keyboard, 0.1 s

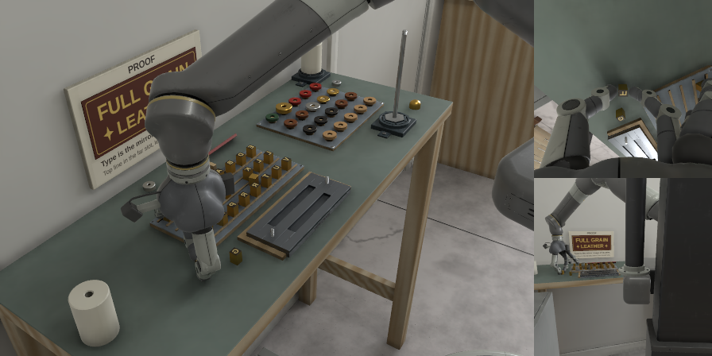R -127 601 642, -2 100 5, -40 -5 91, 20, tips 0 -23 176, 30 124 157, 0 21 178, -30 125 157. Base. Camera 631, -2 57 82, 100 3 0

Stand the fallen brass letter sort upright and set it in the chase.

> x10
